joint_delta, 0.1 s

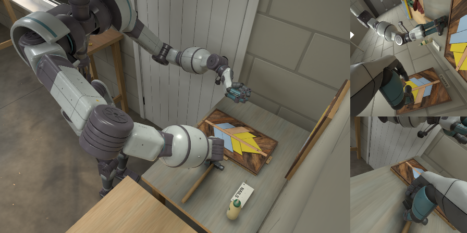R joints 102 29 -128 85 -37 33 106, 660 -40 885, -2 0 -100, -4 100 0, 46, tips 17 24 153, 34 89 155, 9 90 155. L joints 25 35 -14 112 78 -29 -112, 743 185 1117, 99 -10 -12, 8 99 -14, 6, tips 24 -39 133, 26 -77 135, 9 -54 92. Torso joints 557. Base. Camera 787 -750 1897, -27 63 -73, 90 43 3

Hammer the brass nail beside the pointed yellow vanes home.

R523505497516501506513497t504502501i500500500m500500500 L500500500500500500500501t500500500i500500500m500500500
